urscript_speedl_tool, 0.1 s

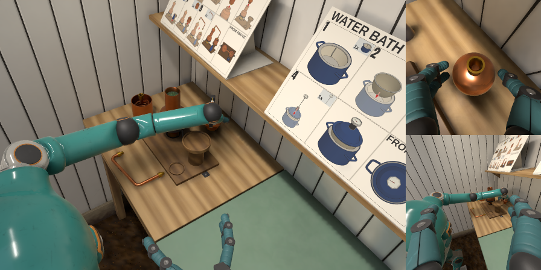R 1 551 294, -36 6 93, 93 10 35, 126, tips 0 -75 146, 12 74 147, -12 74 147. L 82 920 1013, 7 74 66, 99 0 -10, 90, tips 0 55 146, 12 -52 147, -12 -53 147. Base. Camera 966, 3 71 71, 100 -5 0

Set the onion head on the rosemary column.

speedl(in_tool([0.000, 0.000, 0.000, 0.00, 0.00, 0.00]), a=5) # right
rq_move(0) # right
set_thumb([0.000, 0.000, 0.000]) # right
set_index([0.000, 0.000, 0.000]) # right
set_middle([0.000, 0.000, 0.000]) # right
speedl(in_tool([0.007, -0.002, 0.003, 0.00, 0.00, 0.00]), a=5) # left
rq_move(72) # left
set_thumb([0.000, 0.000, 0.000]) # left
set_index([0.000, 0.000, 0.000]) # left
set_middle([0.000, 0.000, 0.000]) # left
set_base([0.000, 0.000, 0.00])
